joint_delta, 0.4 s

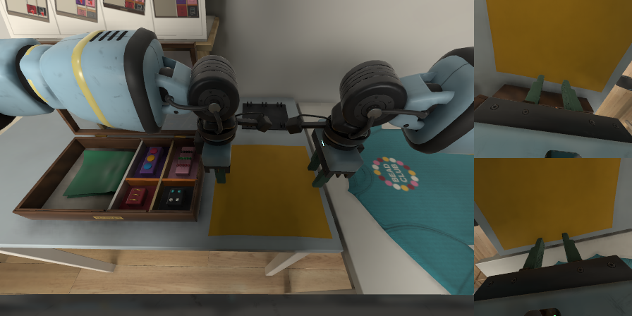R joints 131 46 -94 120 -85 88 -15, 448 -186 44, 0 1 -100, 100 -3 0, 36. L joints 135 19 -99 106 -81 83 -7, 457 35 46, 0 1 -100, -100 3 0, 36. Torso joints 296. Base. Head 0 52. Camera 223 -1 390, 62 0 -78, 0 -100 0

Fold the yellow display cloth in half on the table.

R467501484503461477504500 L469494480501463475508500 B500500500 E500500
